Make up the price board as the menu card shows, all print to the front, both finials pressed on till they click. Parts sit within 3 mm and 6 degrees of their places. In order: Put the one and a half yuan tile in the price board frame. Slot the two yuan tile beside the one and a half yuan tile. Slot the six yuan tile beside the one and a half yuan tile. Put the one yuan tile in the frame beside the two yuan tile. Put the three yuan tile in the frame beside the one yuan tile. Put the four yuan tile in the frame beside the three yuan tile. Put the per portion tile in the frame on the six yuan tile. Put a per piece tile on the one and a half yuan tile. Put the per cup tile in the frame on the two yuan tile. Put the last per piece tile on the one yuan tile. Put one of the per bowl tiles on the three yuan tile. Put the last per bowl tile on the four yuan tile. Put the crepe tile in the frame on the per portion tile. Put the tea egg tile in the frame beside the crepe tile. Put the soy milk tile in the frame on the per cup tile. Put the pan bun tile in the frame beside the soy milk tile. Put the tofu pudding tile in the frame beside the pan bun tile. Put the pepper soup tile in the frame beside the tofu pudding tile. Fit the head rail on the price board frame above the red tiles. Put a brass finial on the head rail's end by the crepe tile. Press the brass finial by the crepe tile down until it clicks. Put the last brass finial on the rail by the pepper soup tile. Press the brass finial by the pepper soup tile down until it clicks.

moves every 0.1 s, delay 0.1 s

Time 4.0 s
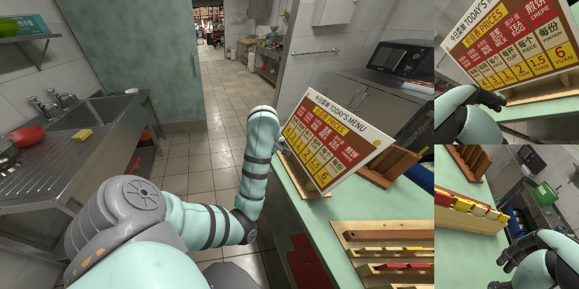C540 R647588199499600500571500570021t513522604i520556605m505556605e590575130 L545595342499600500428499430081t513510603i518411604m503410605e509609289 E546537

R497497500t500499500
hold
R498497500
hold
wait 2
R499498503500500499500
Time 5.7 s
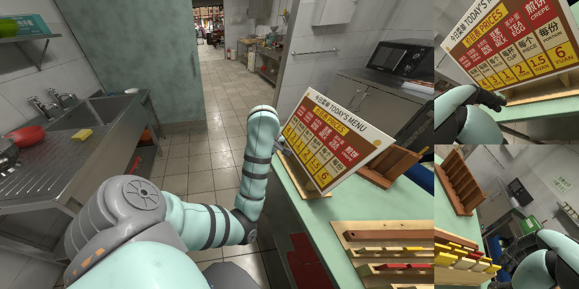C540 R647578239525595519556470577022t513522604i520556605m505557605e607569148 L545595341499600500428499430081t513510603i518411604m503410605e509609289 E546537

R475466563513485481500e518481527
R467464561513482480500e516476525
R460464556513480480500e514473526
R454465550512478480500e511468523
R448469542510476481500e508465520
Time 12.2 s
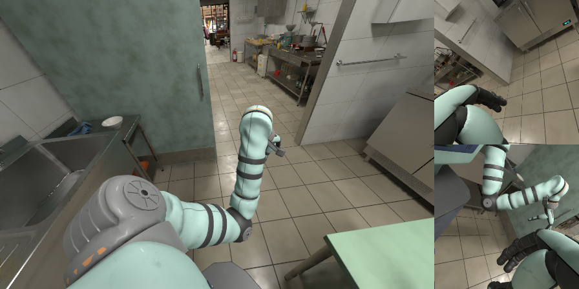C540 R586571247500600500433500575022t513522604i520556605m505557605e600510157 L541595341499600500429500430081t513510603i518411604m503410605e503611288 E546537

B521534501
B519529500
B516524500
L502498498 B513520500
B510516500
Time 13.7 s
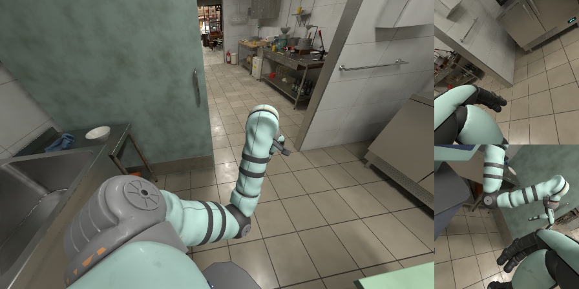C540 R590572247500600500433500575022t513522604i520556605m505557605e604511161 L545595342499600500428499430081t513510603i518411604m503410605e505611292 E546537

B521526472
B524529469
B527533466
B529536463
B531538460
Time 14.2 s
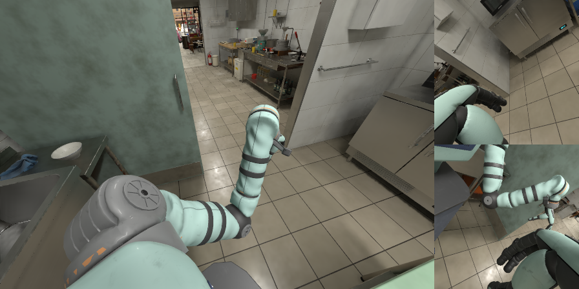C540 R590572247500600500434500575022t513522604i520556605m505557605e604511161 L545595342499600500428499430081t513510603i518411604m503410605e505611291 E546537

B533540457
B535543454
B537545452
B539547450
B541549448
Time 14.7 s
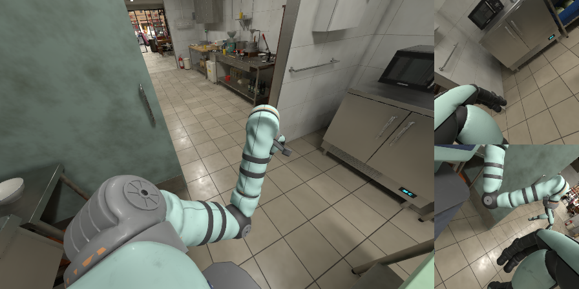C540 R590572247500600500434500575022t513522604i520556605m505557605e603511161 L545595342499600500428499430081t513510603i518411604m503410605e506611293 E546537

B542550446
B544552445
B545554443
B545554442
B546555441
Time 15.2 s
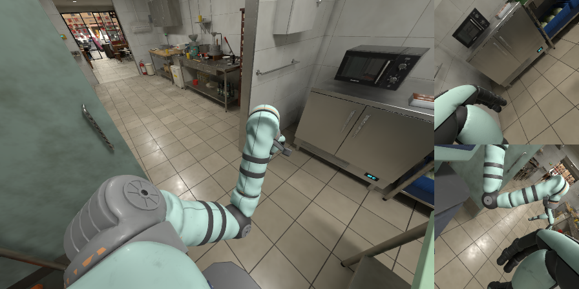C540 R590572247500600500434500575022t513522604i520556605m505557605e605511160 L545595341499600500428499430081t513510603i518411604m503410605e505611289 E546537

B547555441
B548556440
B548557439
B548557439
B548556440
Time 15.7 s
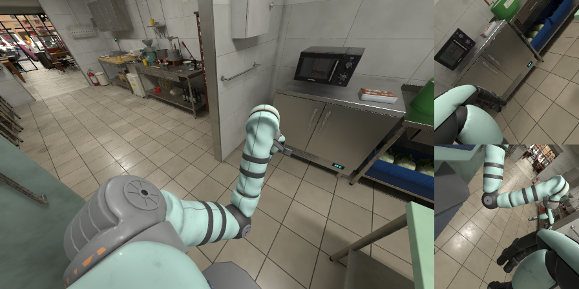C540 R590572247500600500434500575022t513522604i520556605m505557605e605511159 L545595341499600500428499430081t513510603i518411604m503410605e505611289 E546537

B548556440
B547556440
B546555441
B546554442
B545552444
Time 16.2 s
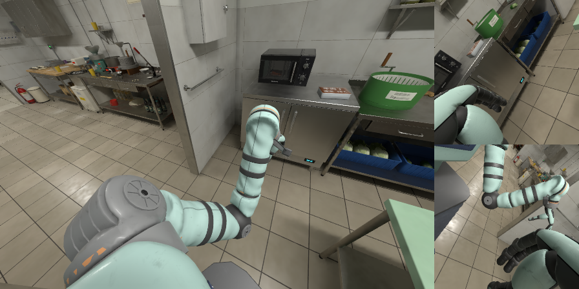C540 R590571247500600500434500575022t513522604i520556605m505557605e604511161 L545595341499600500428499430081t513510603i518411604m503410605e506611293 E546537

B543551446
B542550447
B540548448
B538546451
B537544453
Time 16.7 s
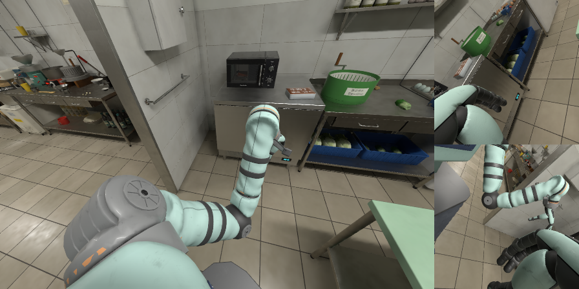C540 R590572247500600500433500575022t513522604i520556605m505557605e605511159 L545595341499600500428499430081t513510603i518411604m503410605e505611289 E546537

B535542455
B532540458
B530537461
B528534464
B526532467
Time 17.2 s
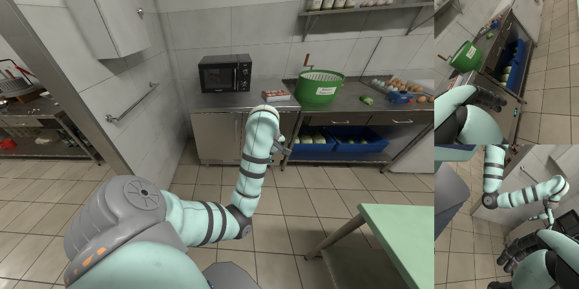C540 R590571247500600500433500575022t513522604i520556605m505557605e603511160 L545595341499600500428499430081t513510603i518411604m503410605e506611292 E546537

B523529470
B520525473
B518522476
B516520480
B512516484
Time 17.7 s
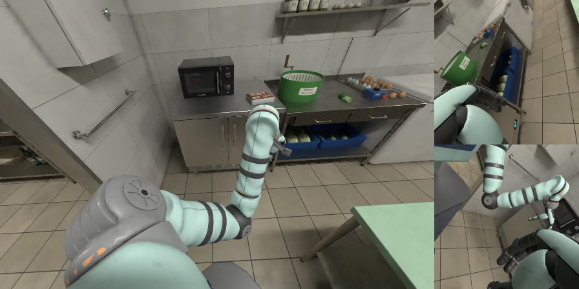C540 R590572247500600500433500575022t513522604i520556605m505557605e603511160 L545595341499600500428499430081t513510603i518411604m503410605e506611292 E546537

B509512487
B507509491
B504505495
B502502497
B503504496
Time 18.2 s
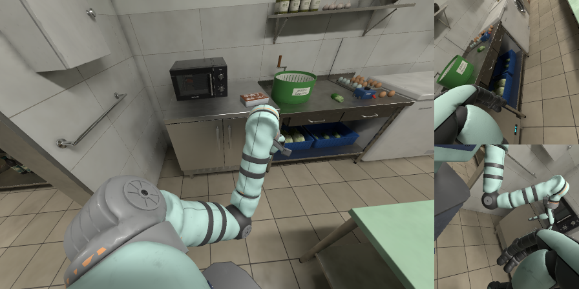C540 R590571247500600500433500575022t513522604i520556605m505557605e603511160 L545595341499600500428499430081t513510603i518411604m503410605e506611292 E546537

B507509491
B512516484
B517522477
B522527471
B526533466
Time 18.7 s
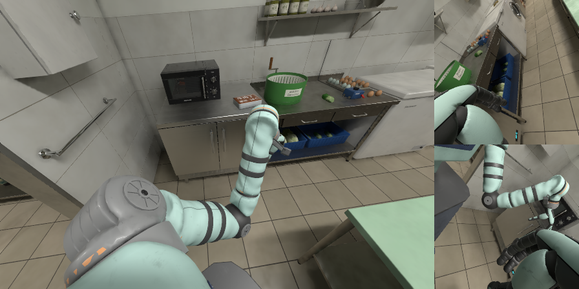C540 R590572248500600500434500575022t513522604i520556605m505557605e603511162 L545595342499600500428499430081t513510603i518411604m503410605e506611294 E546537

B530538461
B534541456
B538545451
B540548448
B542551446
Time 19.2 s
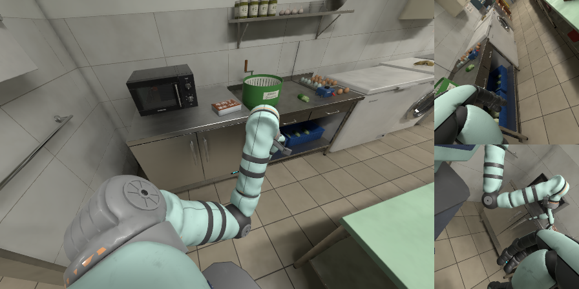C540 R590572247500600500434500575022t513522604i520556605m505557605e605511161 L545595342499600500428500430081t513510603i518411604m503410605e505611291 E546537

B544553444
B545553443
B545553443
B544553443
B544552444
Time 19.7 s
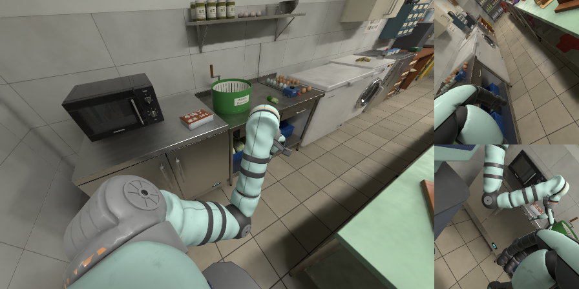C540 R590572247500600500434500575022t513522604i520556605m505557605e606511159 L545595341499600500428499430081t513510603i518411604m503410605e505611289 E546537

B542551446
B540549449
B537545452
B534541456
L500498497 B530537461
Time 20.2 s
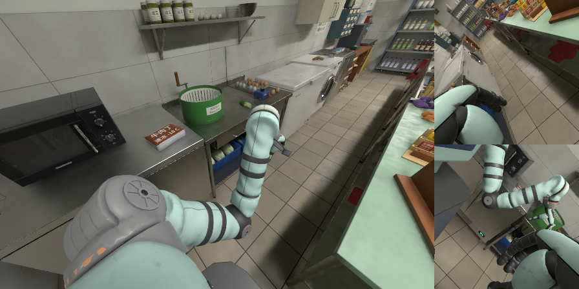C540 R590571247500600500433500575022t513522604i520556605m505557605e604511159 L545595341499600500428499430081t513510603i518411604m503410605e506611291 E546537

B526533466
B522527471
B518521477
B513516484
B507510490
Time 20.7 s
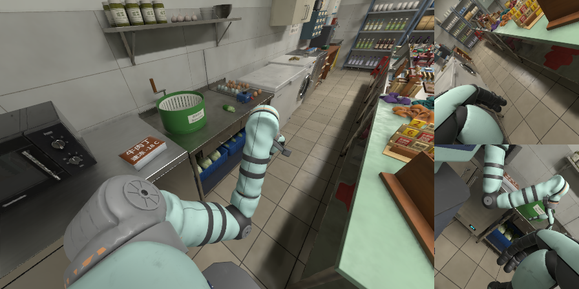C540 R590571246500600500433500575022t513522604i520556605m505557605e604511159 L545595341499600500428499430081t513510603i518411604m503410605e506611290 E546537

hold
hold
hold
hold
hold
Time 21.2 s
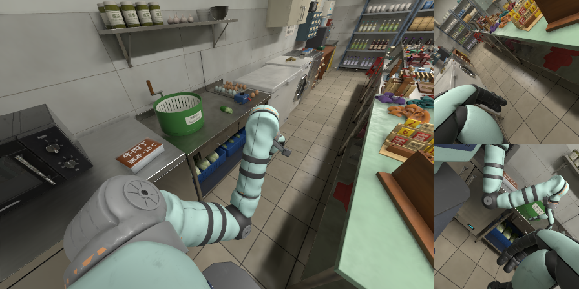C540 R590572247500600501433500575022t513522604i520556605m505557605e603511161 L545595341499600500428500430081t513510603i518411604m503410605e506611293 E546537

hold
hold
hold
hold
hold
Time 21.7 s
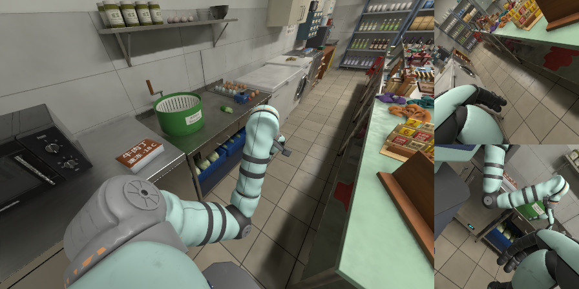C540 R590572247500600500433500575022t513522604i520556605m505557605e603511160 L545595341499600500428499430081t513510603i518411604m503410605e506611292 E546537

E498500
E483502
E457505
E425509
E395512
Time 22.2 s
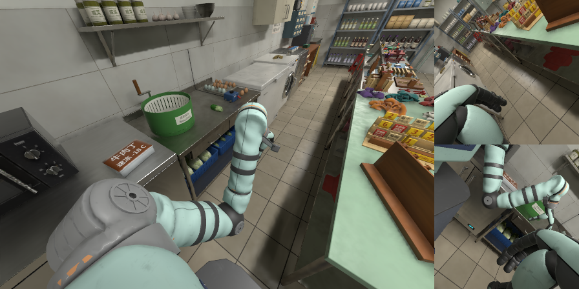C542 R586571260500600500423500564022t513522604i520556605m505557605e612510177 L527594347499600500440499420081t513510603i518411604m503410605e496610293 E537538

E371515
E355517
E350517
E356517
E372515
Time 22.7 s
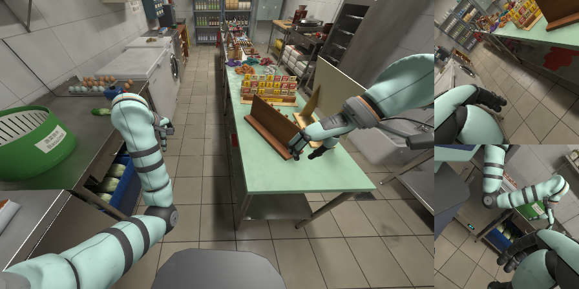C548 R540569311500600500400500493022t513522604i520556605m505557605e616508269 L438592334499600499511499401081t513510603i518411604m503410605e452608273 E494543

E398512
E430508
hold
hold
hold
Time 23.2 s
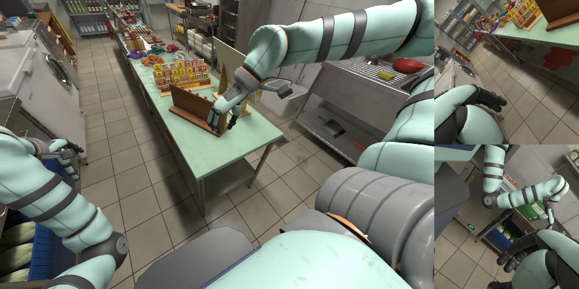C550 R507568321500600500410500457022t513522604i520556605m505557605e593507309 L403591304500600499547499412081t513510603i518411604m503410605e439607253 E472546

hold
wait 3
B501501499
B504505495
B509510489
B514515484
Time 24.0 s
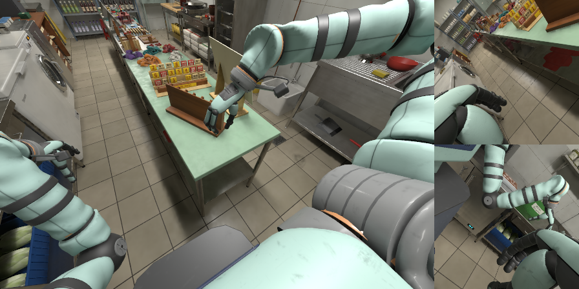C550 R505568321499600500410500456022t513522604i520556605m505557605e590507310 L402591303499600499548500412081t513510603i518411604m503410605e437607253 E471546

B519521478
B524526472
B528530467
B532534463
B536538458
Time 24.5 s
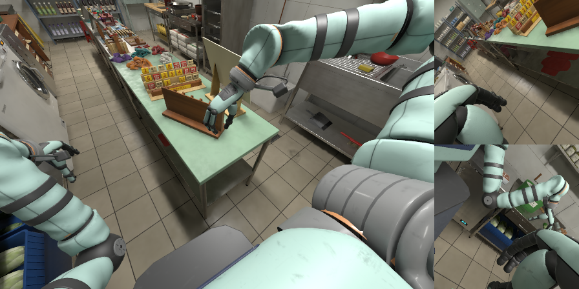C550 R505568321500600500410500456022t513522604i520556605m505557605e590507310 L402591303500600499548499412081t513510603i518411604m503410605e436607254 E471546

B540542454
B543545451
B545547449
B547548447
B549550445
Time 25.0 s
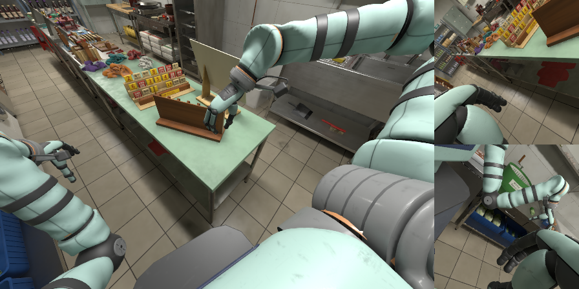C550 R506568321500600500410500456022t513522604i520556605m505557605e590507310 L402591303500600499548499412081t513510603i518411604m503410605e436607255 E471546

B549551444
B549550444
B549550445
B548549446
B546547447
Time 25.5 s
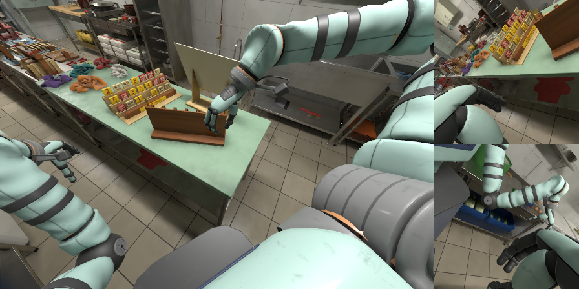C550 R506568321500600500410500456022t513522604i520556605m505557605e592507310 L403591303500600499548499412081t513510603i518411604m503410605e439607253 E471546

B544546450
B541543453
B538540456
B535536460
B531532465
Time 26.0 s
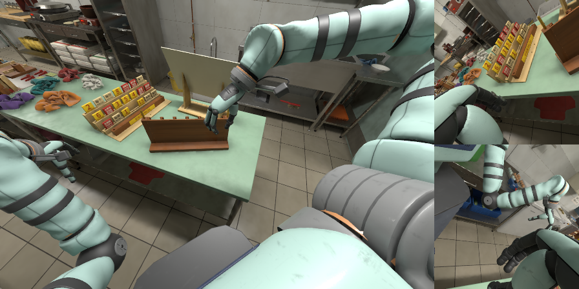C550 R506568321500600500410500456022t513522604i520556605m505557605e592507309 L403591303500600499548499412081t513510603i518411604m503410605e438607254 E471546

B526528470
B521523475
B517518481
B512513486
B506507492
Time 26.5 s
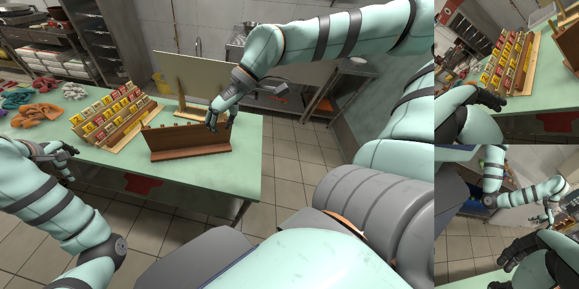C550 R506568321500600500410500456022t513522604i520556605m505557605e594507309 L403591303500600499548499412081t513510603i518411604m503410605e440607252 E471546

B502503497
B503504498
B507508497
B511514495
B515519492
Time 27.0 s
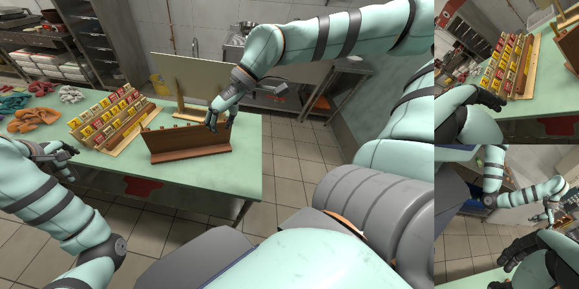C550 R505568321499600500410499456022t513522604i520556605m505557605e589507310 L402591303499600499548500412081t513510603i518411604m503410605e435607253 E471546

B519524489
B522528488
B526533486
B529537484
B532540482
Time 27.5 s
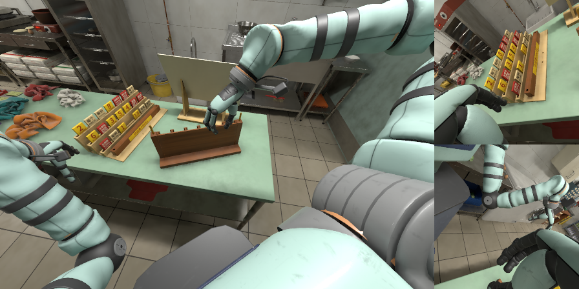C550 R505568321500600500410500456022t513522604i520556605m505557605e591507310 L402591303500600499548499412081t513510603i518411604m503410605e438607252 E471546

B535544480
B538547479
B540550479
B542552478
B543553476
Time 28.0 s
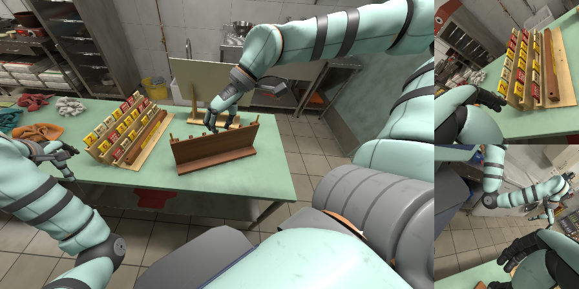C550 R505568321500600500410500456022t513522604i520556605m505557605e589507310 L402591303500600499548499412081t513510603i518411604m503410605e435607254 E471546

B544554476
B545555476
B545556475
B545556475
B544555476
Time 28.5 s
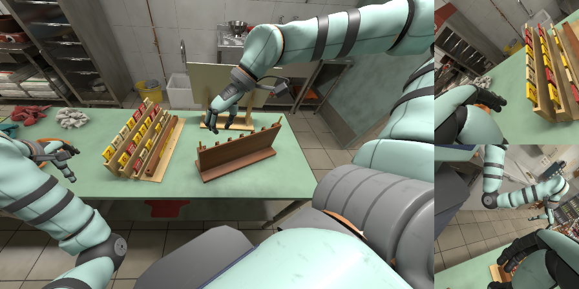C550 R506568321500600500410500456022t513522604i520556605m505557605e589507310 L403591303500600499548499412081t513510603i518411604m503410605e435607254 E471546

B544554477
B543552477
B541550478
B538548479
B536545480
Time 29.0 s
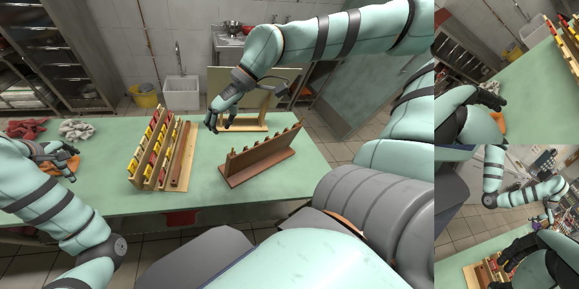C550 R506568321500600500410500456022t513522604i520556605m505557605e593507310 L403591303500600499548499412081t513510603i518411604m503410605e439607252 E471546

B533542482
B530538483
B527534485
B524530487
B521525489
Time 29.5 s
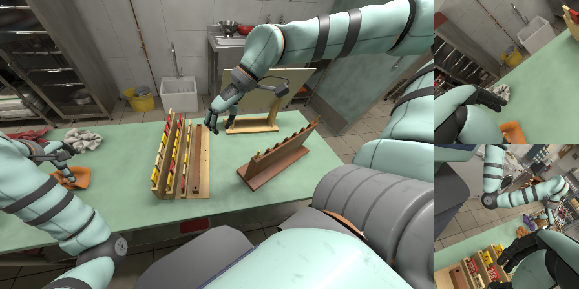C550 R506568321500600500410500456022t513522604i520556605m505557605e592507310 L403591303500600499548499412081t513510603i518411604m503410605e438607253 E471546

B517521491
B512516493
B508511495
B505506497
hold
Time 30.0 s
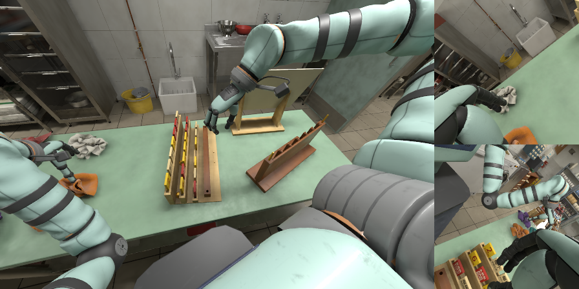C550 R506568321500600500410500456022t513522604i520556605m505557605e593507309 L403591303500600499548499412081t513510603i518411604m503410605e440607252 E471546

hold
hold
hold
hold
hold
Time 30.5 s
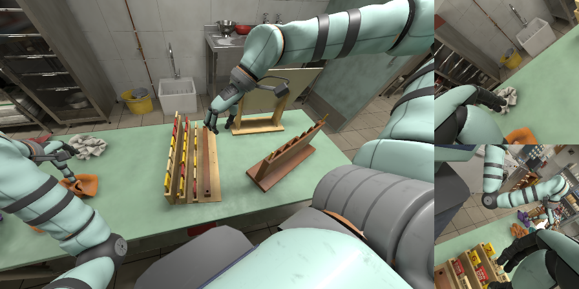C550 R506568321500600500410500456022t513522604i520556605m505557605e592507310 L403591303500600499548499412081t513510603i518411604m503410605e439607252 E471546

hold
hold
hold
R497504504500501500500
R493512510500503501500e493507511
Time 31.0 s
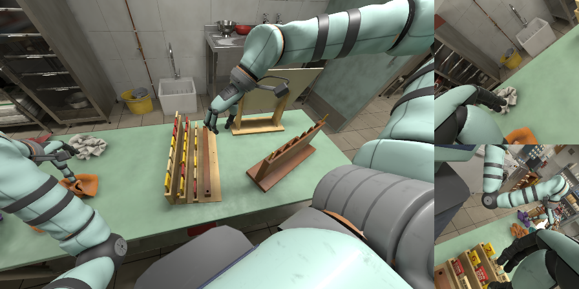C550 R506568321500600500410500457022t513522604i520556605m505557605e591507310 L403591303500600499548499412081t513510603i518411604m503410605e439607252 E471546

R487523520499505502500e488514519
R482534529499507503500
R478542536499509504500
R477545538500510504500
R477547538500510505500
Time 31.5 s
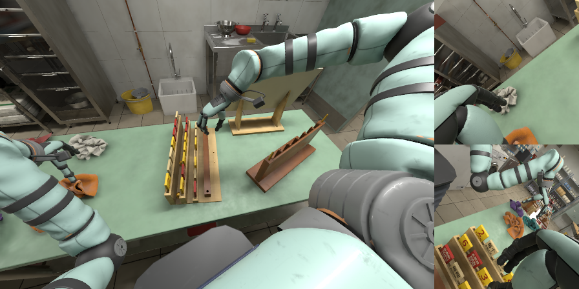C550 R497586336495600497405495468022t513522604i520556605m505557605e580516323 L403591303500600499548499412081t513510603i518411604m503410605e439607252 E471546

R477547538500510505500
R478548538501510504500
R478549536501510504500
R480548532501509504500
R484544527502508504500
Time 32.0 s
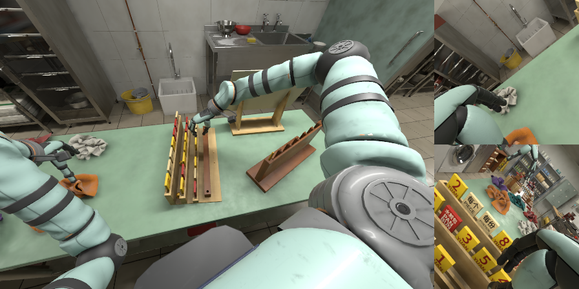C550 R485611355489599496402488484022t513522604i520556605m505557605e568532333 L403591303500600499548499412081t513510603i518411604m503410605e439607252 E471546

R490533517502506503500
R495520508
R498509502
hold
hold
